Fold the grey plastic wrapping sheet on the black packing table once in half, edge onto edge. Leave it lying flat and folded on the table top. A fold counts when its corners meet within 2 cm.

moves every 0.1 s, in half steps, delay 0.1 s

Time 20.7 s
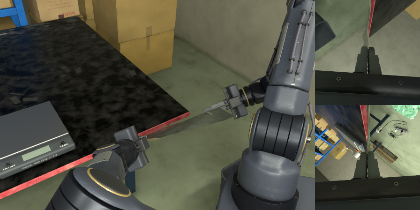C538 R546651433412547495540569439002e594547420 L495651399532551580460431560002e483572291

L505496490
hold
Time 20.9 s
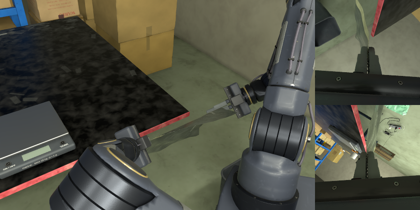C538 R548650431414550491543562434002e593545418 L497650396535555576457438565002e487566293

hold
hold
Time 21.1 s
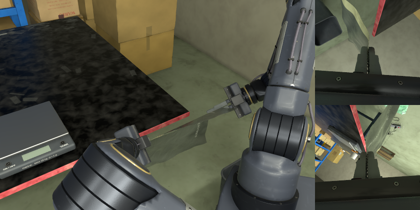C538 R548651431414550491543562434002e593545418 L497650396535556575457438566002e487566294

hold
hold
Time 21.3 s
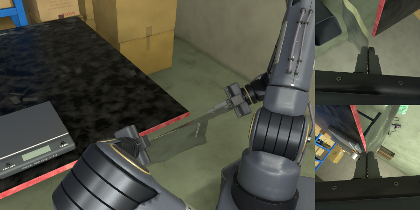C538 R548650431414550491543562434002e593545418 L497650396535555575457438566002e487566294

hold
hold
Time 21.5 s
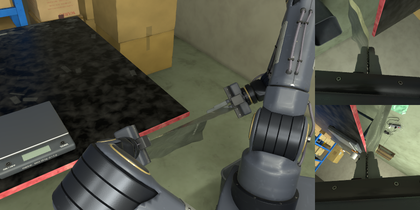C538 R548650431414550491543562434002e593545418 L497650396535555575457438566002e487566294

hold
hold
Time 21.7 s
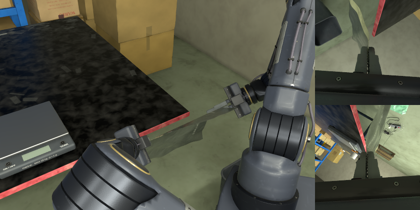C538 R548650431414550491543562434002e593545418 L497650396535555575457438566002e487566294

hold
hold
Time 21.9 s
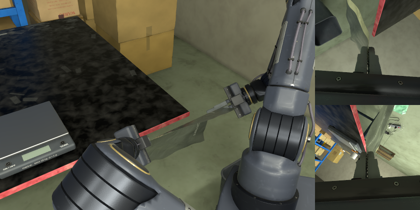C538 R548651431414550491543562434002e593545418 L497650396535555575457438566002e487566294

hold
hold
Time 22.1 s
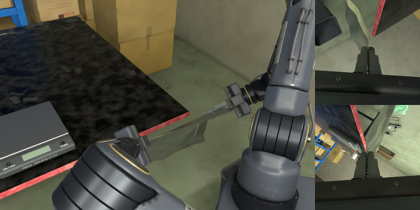C538 R548651431414550491543562434002e593545418 L497650396535555575457438566002e487566294

hold
hold
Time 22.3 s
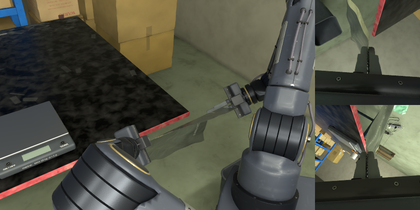C538 R548651431414550491543562434002e593545418 L497650396535555575457438566002e487566294

hold
R486514520 L487514519
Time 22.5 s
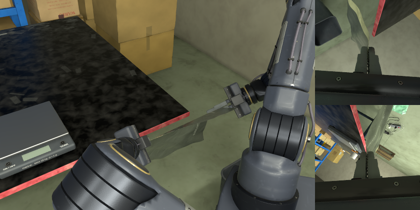C538 R548650431414550491543562434002e593545418 L497650396535555575457438566002e487566294

R471528543501498502500 L473528542500498500500
R463532555e510538539 L465532554501498502500
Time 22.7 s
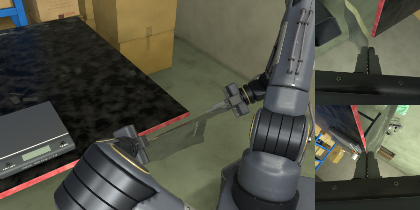C538 R545653434414550491543562434002e593546419 L495652399535555575457438566002e487568295

R465524554505500503500 L465524554504500505500
R466516550511504507500 L463516553509500508500
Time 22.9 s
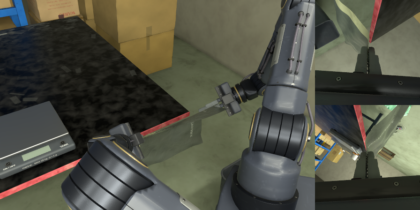C538 R541656440414550490543562435002e594551424 L491656406535555576457438565002e487573301

R465510548515504508500 L462508554513502510500
R465502548518502511500 L463502553518502511500
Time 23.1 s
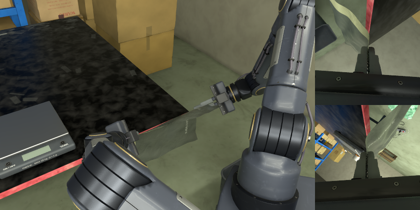C538 R538658446412547494541567437002e594554427 L487657412533553578459434563002e486578305

R465500551522502513500 L465500551523500515500
R466500553526500518500 L466502550527498516500
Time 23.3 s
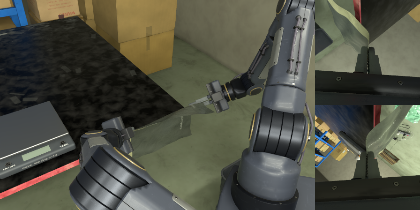C538 R534658452410544497537573442002e595557430 L483658418532549581463428559002e486583308

R469502550530498519500 L471504546528496518500
R472508548530496519500 L479506539531494521500
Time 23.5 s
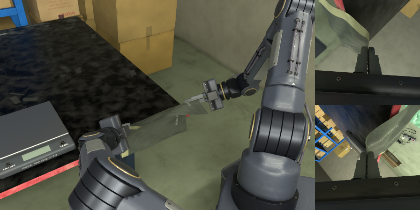C538 R530659457408538501533580450002e595561432 L479658423529543586467420551002e484590309

R474510546528494521500 L483510533531492521500
R475514545528490521500 L485514526528490521500
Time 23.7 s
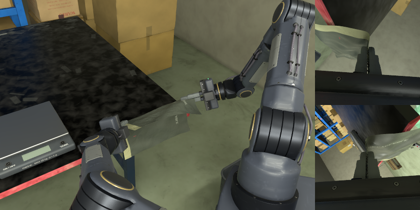C538 R527660463405531503528587460002e597567436 L477659428523535591473413540002e482598309

R477518544527488519500e510576533 L488518523527488519500
R478520542523488517500 L493520519523486517500
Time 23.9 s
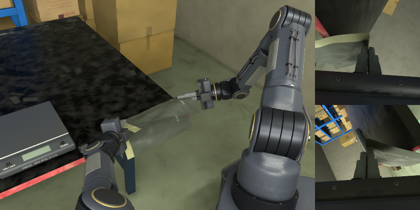C538 R524662468403524501522593470002e598574440 L476661431518527595478407531002e480607307

R480522541519488516500 L497522515519484516500
R480522535513488512500 L499522511513484512500
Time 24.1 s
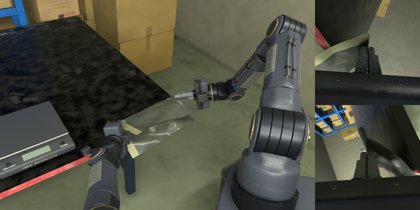C538 R521664473402518498518596478002e598582443 L475664433511520597482404522002e479618305

R482524534509488508500 L499524508509486508500
R485524529505488503500 L501522507507488505500
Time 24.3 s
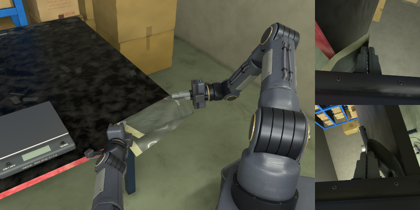C538 R519667476401514494515598483002e597589446 L475666435505516598485403517002e480628304

R485524526503488503500 L502524506503488503500
R489522520500490500500 L500522503501488502500
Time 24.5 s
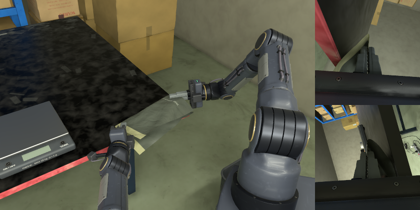C538 R517670480401513489514598486002e594595448 L475669436501514599485402514002e482635303

R489520515499492498500 L501520502500490500500
R494510508 L500512500500494500500
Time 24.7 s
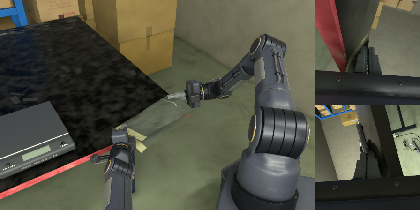C538 R516672482402513485515598486002e592600449 L475672436497514599485402514002e484641303

hold
R503498500
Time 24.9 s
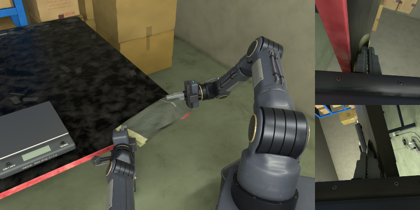C538 R515673483402513484515598486002e590602450 L475673437495515599485402514002e486645303

hold
hold
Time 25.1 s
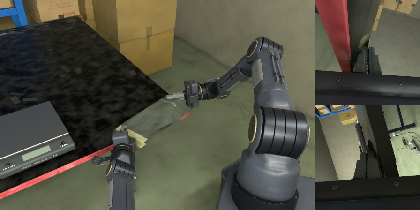C538 R515673483402513484515598486002e590602450 L475673437495515599485402514002e486645303

hold
hold
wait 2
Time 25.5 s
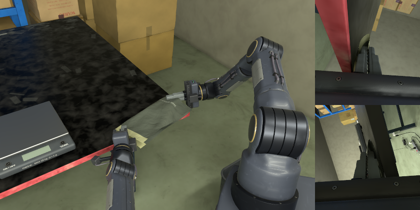C538 R515674483402513484515598486002e590602450 L475673437495515599485402514002e486645303

hold
hold
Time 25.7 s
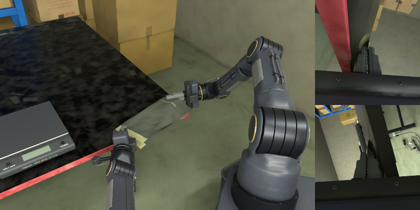C538 R515674483402513484515598486002e590602450 L475673437495515599485402514002e486645303

hold
hold
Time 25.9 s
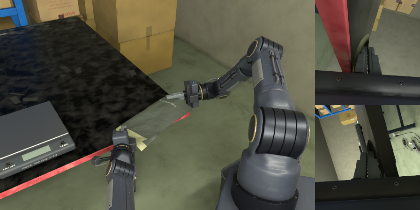C538 R515674483402513484515598486002e590602450 L475673436495515599485402514002e486645303

hold
hold
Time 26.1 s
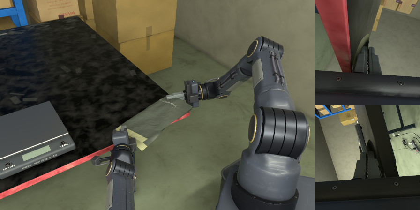C538 R515674483402513484515598486002e590602450 L475673436495515599485402514002e486645303

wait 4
R502494499501500502516
R502492499
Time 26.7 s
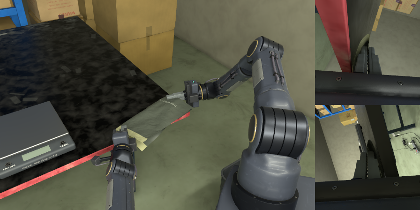C538 R515673483402513484515598486002e590602450 L475673436495515599485402514002e486645303

R502490499
R503490497
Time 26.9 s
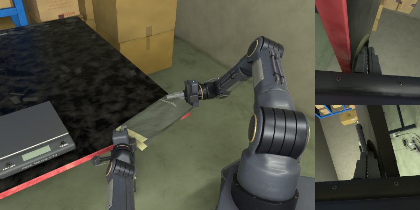C538 R515673483402512484515598486002e590602450 L475673436495515599485402514002e486645303

R509492498
R518494500 L503498497
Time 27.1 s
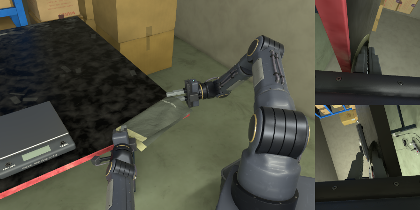C538 R515672483402512484515598486018e590601450 L475673436495515599485402514002e486645303

R532492504
R546490505
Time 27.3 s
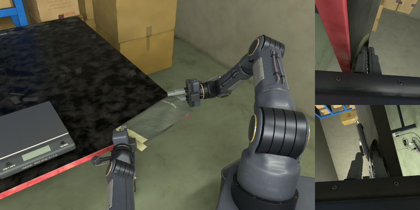C538 R517672483402512484515598486018e591601449 L475673436495515599485402514002e486645303

R559490507
R562490508e526500493
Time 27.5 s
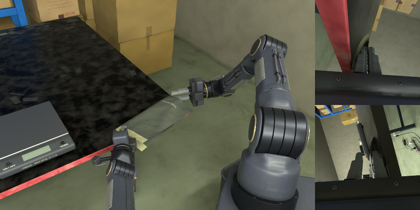C538 R523671484402512484515598486018e594600449 L475673436495515599485402514002e486645303

R538492504e522504495
R516496500
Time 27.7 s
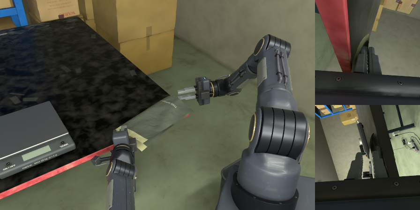C538 R528670485402513484515598486018e596600448 L475673436495515599485402514002e486645303

hold
hold
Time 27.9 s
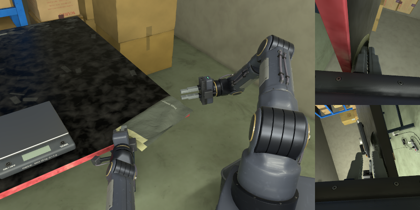C538 R530670485402512484515598486018e597600448 L475673436495515599485402514002e486645303

hold
hold
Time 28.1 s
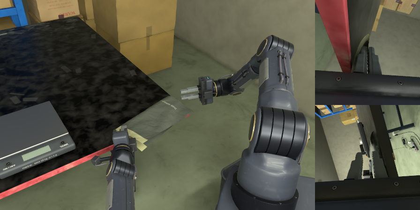C538 R530670485402512484515598486018e597600448 L475673436495515599485402514002e486645303

R502482499508494488500
R503468500516486476500
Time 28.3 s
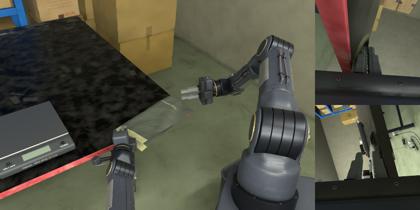C538 R530670485402512484515598486018e597600448 L475673436495515599485402514002e486645303

R500462497521484472500
R499468496519484473505
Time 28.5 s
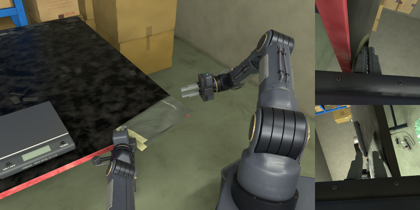C538 R530667486404522481524597493018e595593447 L475673436495515599485402514002e486645303

R496468493518484472500
R495472488518484472511
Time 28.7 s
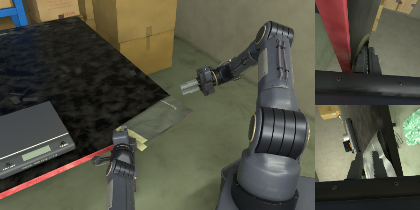C538 R530663485408533477533594501018e592586446 L475673436495515599485402514002e486645303

R491476484519484473500
R490480482519484473510
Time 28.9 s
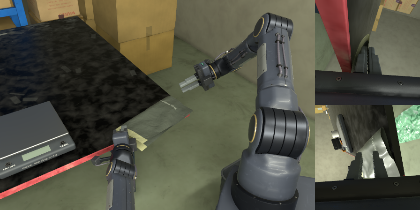C538 R529661484414544475543590509026e588579444 L475673436495515599485402514002e486645303

R489482481518484472500
R486482478518484472507
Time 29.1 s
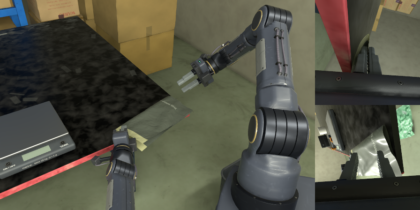C538 R528659483420554473551584518036e585573442 L475673436495515599485402514002e486645303

R485484476518484472500
R483488475519484473507
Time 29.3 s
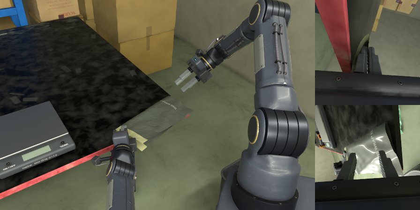C538 R526657481428564472558577527043e581567439 L475673436495515599485402514002e486645303

R483492475519484473500
R481494472519484473504e453460469
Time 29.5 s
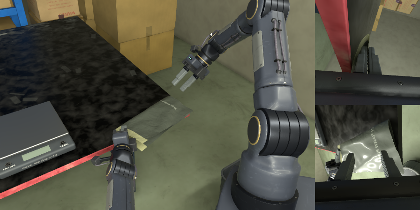C538 R524656478437573473564568535050e577562436 L475673436495515599485402514002e486645303

R480496470518484472500e446464467
R477500467518484472505e444466466
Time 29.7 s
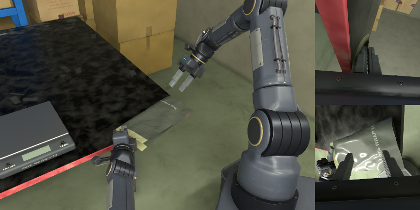C538 R522656475446580475568559543054e572557433 L475673436495515599485402514002e486645303

R478506469519486473500e447474469
R478510469519484473505e446478467
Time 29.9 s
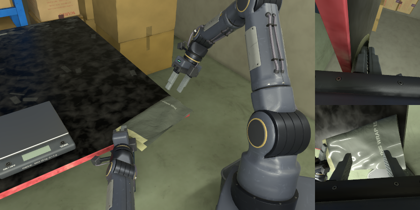C538 R519656472457587478571548551059e566553429 L475673436495515599485402514002e486645303

R478514469518484472500e441484469
R481516472518484472504e428490465
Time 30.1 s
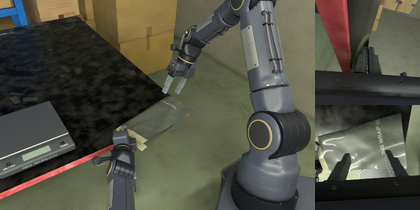C538 R517657469467593482572537558064e561551425 L475673436495515599485402514002e486645303

R483520475519484473500e411496458
R485524476519484473500e404502453
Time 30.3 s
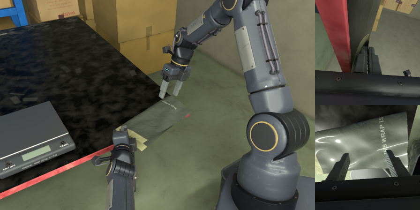C538 R515659466478597486572526565068e554549422 L475673436495515599485402514002e486645303

R487532479516486476500e415514462
R490542482513490481500e426524472
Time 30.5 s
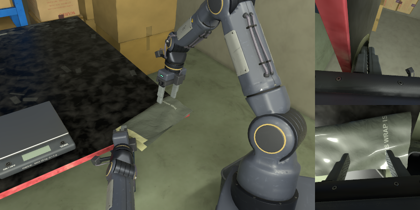C538 R513662464488599492570514570068e544549417 L475673436495515599485402514002e486645303

R495550488510492487500e436530484
R498548494506496492503e448534495
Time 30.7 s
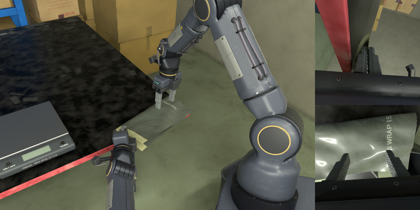C538 R512666462496600497568505574068e536551413 L475673436495515599485402514002e486645303

R500546497e457534500
R502538499e467530502
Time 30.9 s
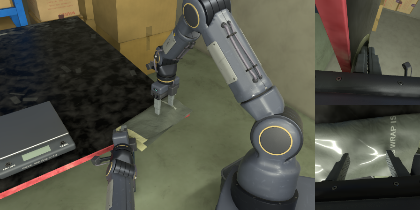C538 R511672462499600499566501575068e530555413 L475673436495515599485402514002e486645303

R502520499e480518501
hold
